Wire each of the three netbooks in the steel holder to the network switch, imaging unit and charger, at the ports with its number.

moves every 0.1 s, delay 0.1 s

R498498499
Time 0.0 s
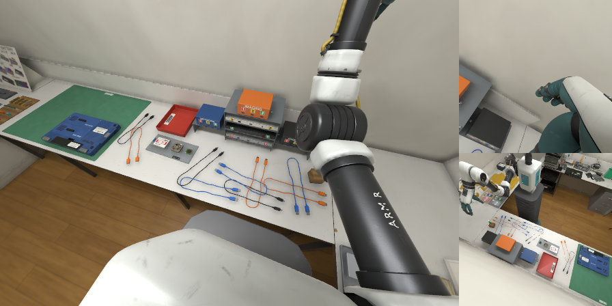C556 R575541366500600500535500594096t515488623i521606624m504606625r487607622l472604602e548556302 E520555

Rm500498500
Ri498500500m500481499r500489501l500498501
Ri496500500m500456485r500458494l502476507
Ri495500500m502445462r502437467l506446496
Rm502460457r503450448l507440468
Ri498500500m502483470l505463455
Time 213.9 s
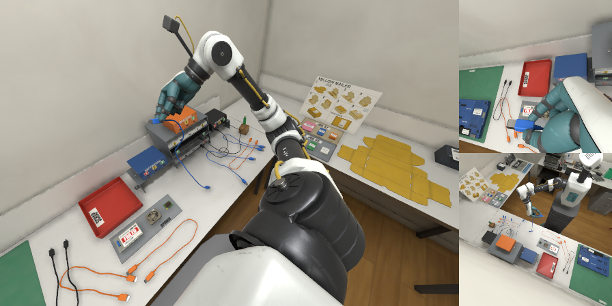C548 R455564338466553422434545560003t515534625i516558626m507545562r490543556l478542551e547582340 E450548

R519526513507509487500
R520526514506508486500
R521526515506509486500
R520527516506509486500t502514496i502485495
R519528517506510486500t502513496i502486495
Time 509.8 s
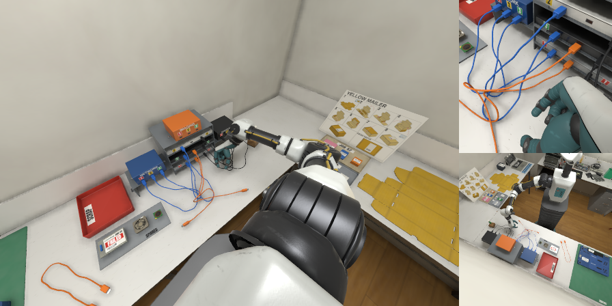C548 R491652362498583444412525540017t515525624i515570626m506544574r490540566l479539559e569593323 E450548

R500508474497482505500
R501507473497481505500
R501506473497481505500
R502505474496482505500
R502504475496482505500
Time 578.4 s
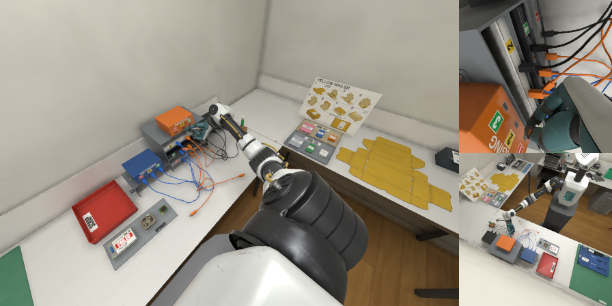C548 R447628403400501498501600501000t515538625i517549625m506543569r490541561l478540555e532605329 E450548

R514498489508497496500t500492499i498516502m500500504r500499503l501499503
R516500488513496493500t500491500i498518502m500500505r500499504
R515503489516494492500r500500502l500500502
R513505491517494491500i500505498r500500502
R511506493517494491500l500500501
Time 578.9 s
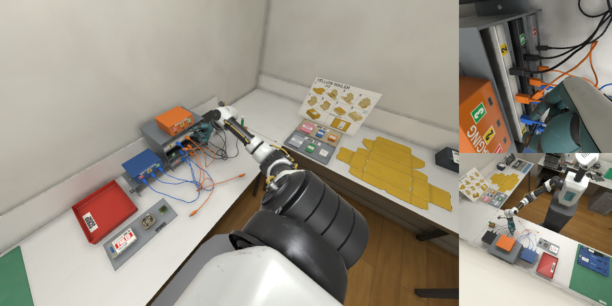C548 R453629399401511492510598520010t515529624i515565627m507543574r490540565l479539559e541606327 E450548

R510505494517494491500
R510504494516494491500
R510504494516494491500
R509504495516493490500t500501500
R508504495517493490500
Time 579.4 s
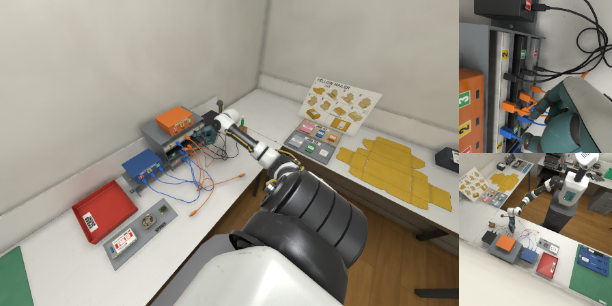C548 R459633396405530488521585549011t515529624i516565626m507543574r490540566l479539559e547607323 E450548

R508503495517494491500
R508503494517494491500
R507502495516494491500
R507502496516494491500
R506501497516494492500
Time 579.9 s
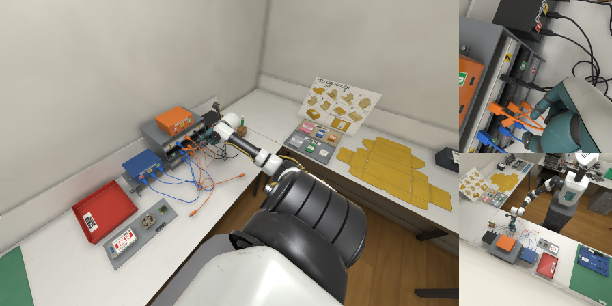C548 R464636394414551490527560575010t515529624i516565626m507543574r490540566l479539559e552610318 E450548

R506501497517493491500
R505500497517493491500
R506501498517494491500
R505500499517494492500
R505501500517494491500
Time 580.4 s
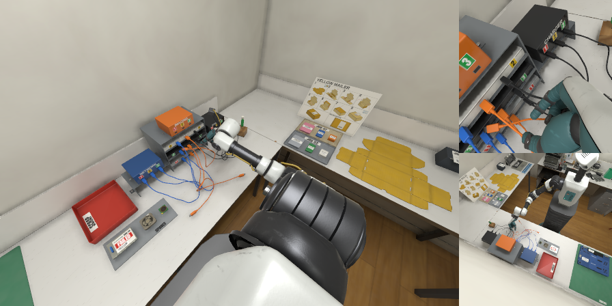C548 R467638394424564497525534591010t515529624i516565626m507543574r490540566l479539559e553613314 E450548

R504501500517494491500
R504502500516494491500
R504501500516494491500
R504501500517494490500
R504502499517494490500
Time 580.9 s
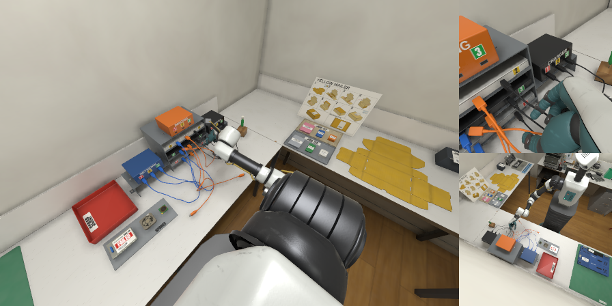C548 R470639395435575510517502598010t515529624i516565626m507543574r490540566l479539559e554616309 E450548

R503503499516494490500
R502505499515494490500
R501507498516494490500
R500508498514495491500
R500510497511495492500
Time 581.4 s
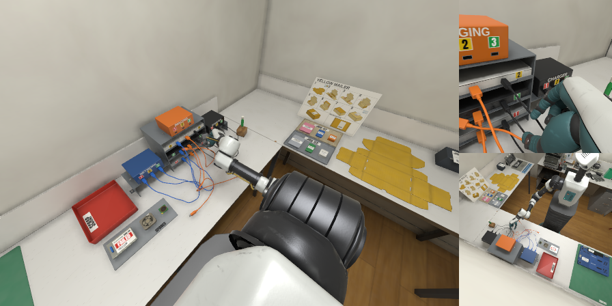C548 R473643395447581526504472596010t515529624i516565626m507543574r490540566l479539559e553621303 E450548

R499511498508496494500
R498513499505498497500
R497509500503499499500
R498504500
hold
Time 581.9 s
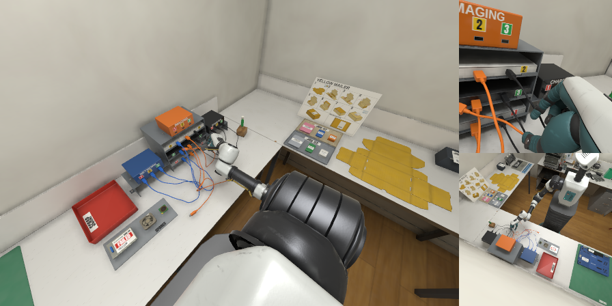C548 R472649395452582532497462593010t515529624i515565626m507543574r490540566l479539559e551624298 E450548

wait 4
R499499500
hold
hold
hold
R494507502
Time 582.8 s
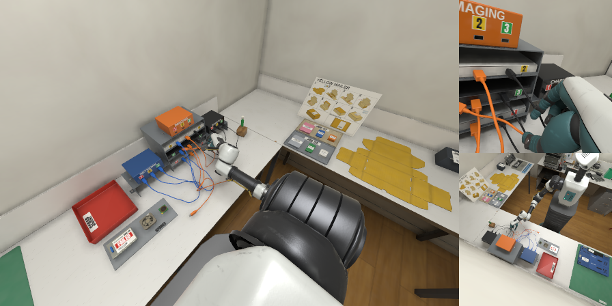C548 R472649396452582532497462593010t515529624i516565626m507543574r490540566l479539559e550624298 E450548

R489515505
R487518507
R489514506
R492509503
R496505501
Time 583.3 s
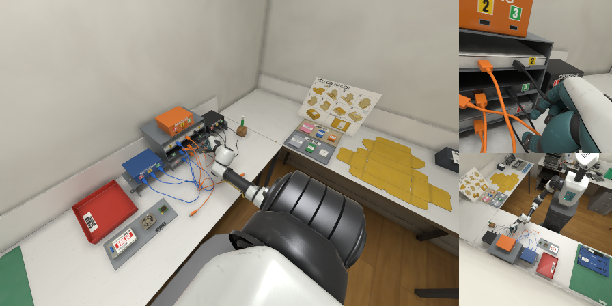C548 R468656398452582532497462593010t515529624i516565626m507543574r490540566l479539559e543627298 E450548

R498502500
hold
hold
Rt500505500i500495500
hold
Rt500505500i500495500
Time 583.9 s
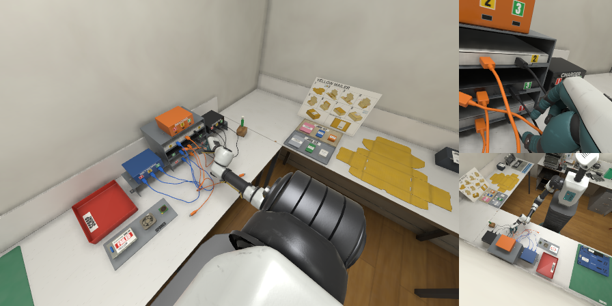C548 R467657399452582532497462593008t515530624i515564626m507543574r490540566l479539559e540627297 E450548

Rt500504500i500495500
Rt500504500i500495500
Rt500504500i501495500
Rt500504500i501494500
Rt500505500i501494499
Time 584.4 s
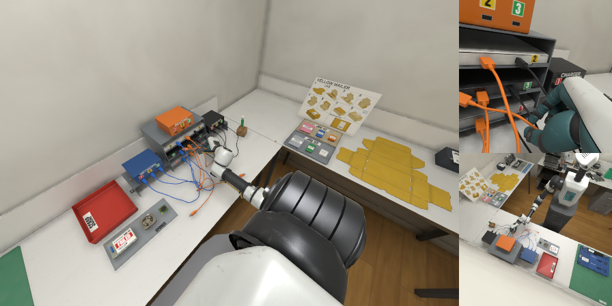C548 R467657399452582532497462593000t515537624i516556626m507543574r490540566l479539559e540627297 E450548

Rt500506500i501493499
Rt500508499i501493498
Rt500508499i500495499
Rt501508497i501493498r500500499
Rt501512496i502488496m500500497r500500498l500501498
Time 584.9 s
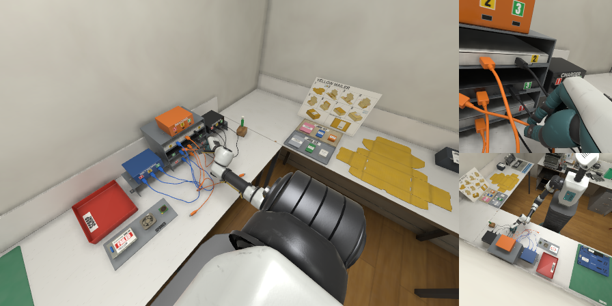C548 R467657399452582532497462593000t514540626i516555626m507543574r490540566l479539559e540627297 E450548

Rt502515494i503483494r500500497l501500497
Rm500500497r500500497l501501497
Rm500500497r500500497l501501498
Rm500500497r500500497l501501498
Rm500500497r500500497l500500498
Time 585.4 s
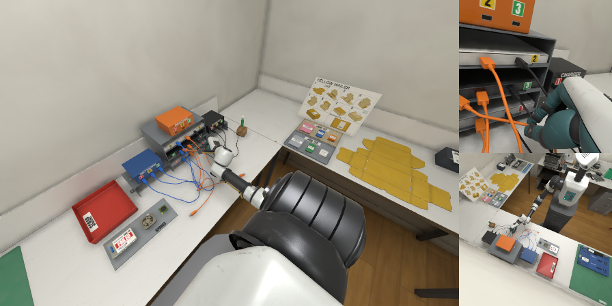C548 R467657399452582532497462593000t515540625i517553626m507543571r490540562l479540556e540627297 E450548

Rm500500497r500500497l500500498
Rm500500497r500501497l500500498
Rm500500497l500501498
R501497499m500500497r500501498l500501498
R506493499498500499500t501517494i502484494m500501498r500501498
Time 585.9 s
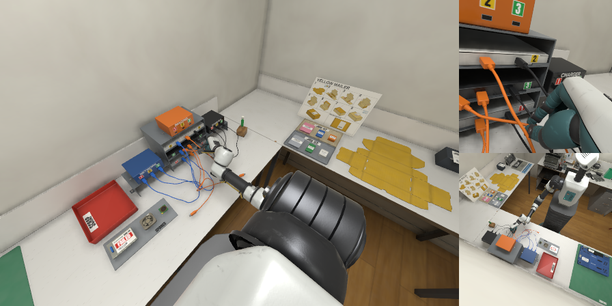C548 R467657399452582532497462593000t515540625i517553626m507544565r490541558l479541552e541627297 E450548

R512490499496500499500m500501498l500501499
R515489499495500499500i503484494m500501499r499501499
R515489499494499499500r499502499
R514489499494499499500
R514490498494499498500
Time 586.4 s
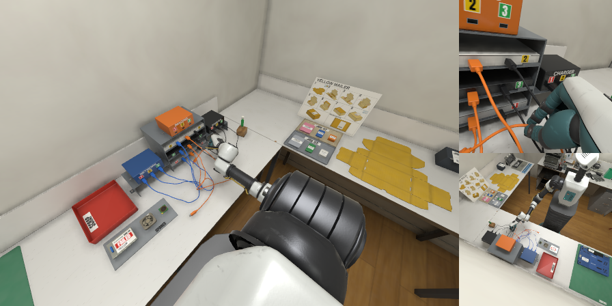C548 R473654398453584526496469595000t515540625i517552626m507545563r490542556l478542551e548624301 E450548

R516491497493498497500
R518491496492497497500
R519492496491497497500
R518493496491497497500
R517495495492496496500
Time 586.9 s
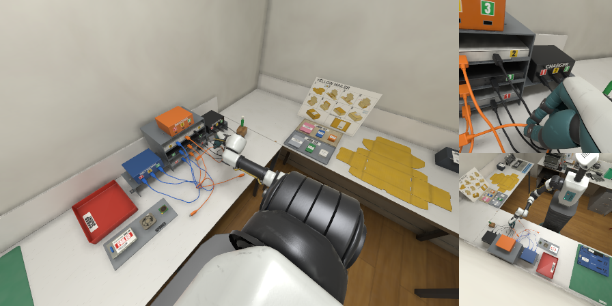C548 R482650396456589511491483598000t516540625i517552626m507545563r490543556l478542551e563611309 E450548

R516496493493494495500
R515497492493493495500
R515498493494493496500
R513498493494493497500
R510498493495494498500
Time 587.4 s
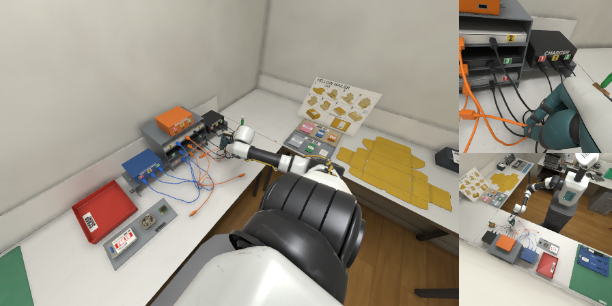C548 R490649393462592498481495598000t516540625i517552626m507545563r490543556l478542551e573599315 E450548

R505498495497497499500
hold
hold
hold
hold
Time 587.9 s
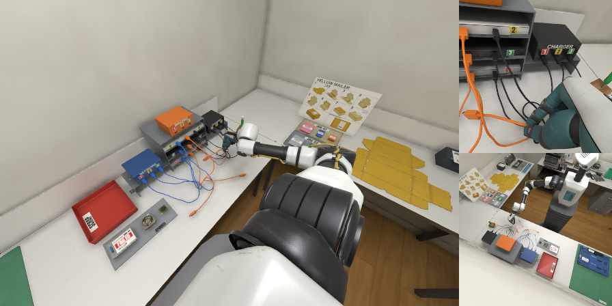C548 R493649391463593491476500597000t516540625i517552626m507545563r490543556l478542551e577590318 E450548

hold
hold
hold
hold
hold
R499494500504502498500
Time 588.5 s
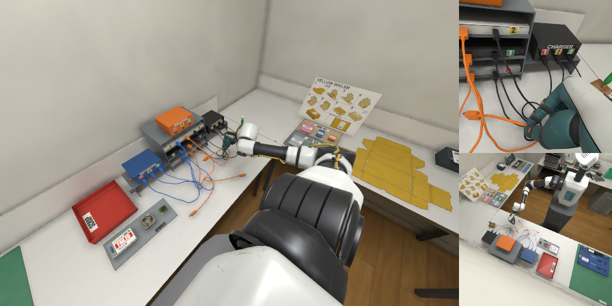C548 R493649391463593491476500597000t516540625i517552626m507545563r490543556l478542551e576590318 E450548

R499490501508504497500
R499488501511505496500
R500488501511506496500
R500488501511506496500
R500489502511506496500
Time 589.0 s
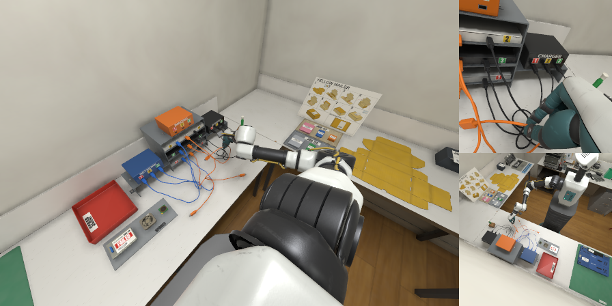C548 R493645393469595508484486598000t516540625i517552626m507545563r490543556l478542551e576594315 E450548

R499488502511505496500
R499488501512505496500
R500487501512506496500
R500488501512506496500
R500487502512506496500
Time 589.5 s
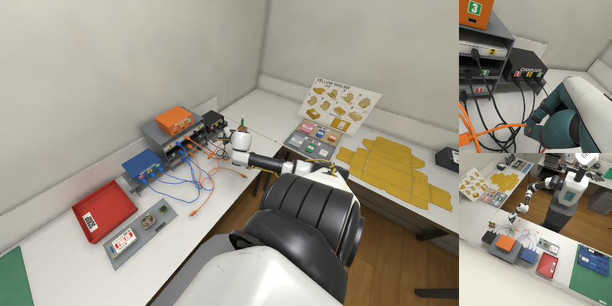C548 R494640394476593528491470595000t516540625i517551626m507545563r490543556l478542551e574602310 E450548

R500489501511506496500
R499492501507504497500
R499496500
hold
hold
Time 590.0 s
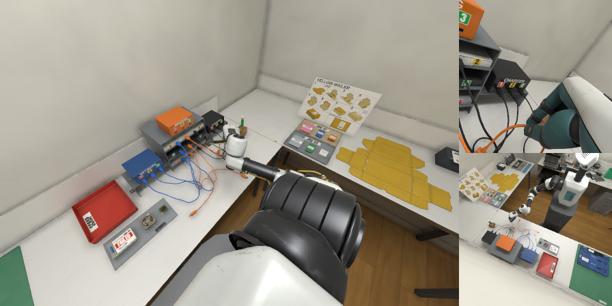C548 R495635396484589543496456590000t516540625i517551626m507545563r490543556l478542551e569610306 E450548

hold
hold
hold
R498499500
hold
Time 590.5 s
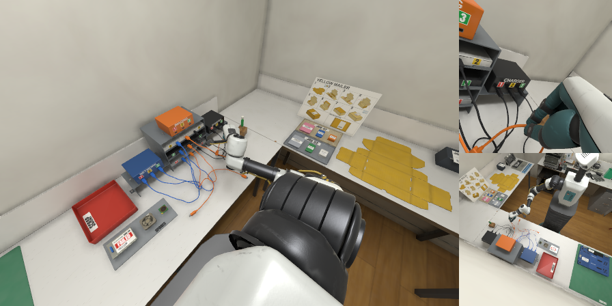C548 R495635396484589542496456590000t516540625i517551626m507545563r490543556l478542551e569610306 E450548

hold
hold
hold
hold
hold
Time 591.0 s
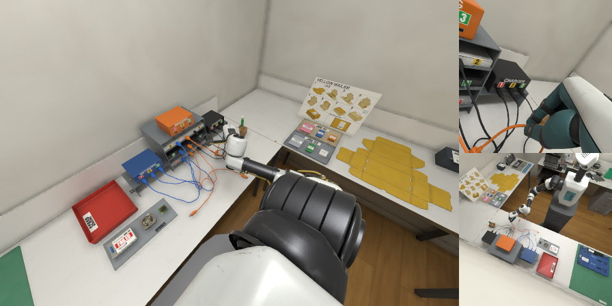C548 R495635396484589542496456590000t516540625i517551626m507545563r490543556l478542551e568610306 E450548

hold
R499499498494498498500
R500499496488496496500
R500498495485495495500
R500499495485495495500
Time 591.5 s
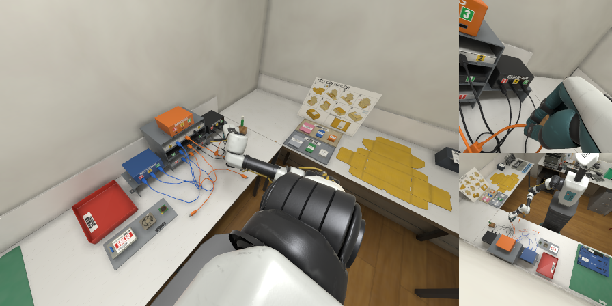C548 R495636395485592535493464593000t516540625i517551626m507545563r490543556l478542551e570607309 E450548

R499499495485495495500
R499500495484495494500
R499500495484495494500
R499500495484495495500
R499501493484494496500
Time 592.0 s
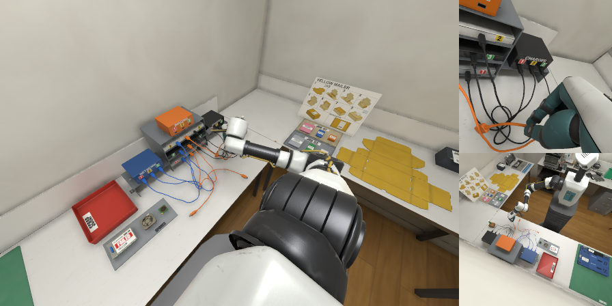C548 R495637392492599508482491598000t516540625i517551626m507545563r490543556l478542551e571597318 E450548

R500502491484493498500
R500503490484492499500
R500503489484491499500
R499504489484491499500
R500504489484491498500
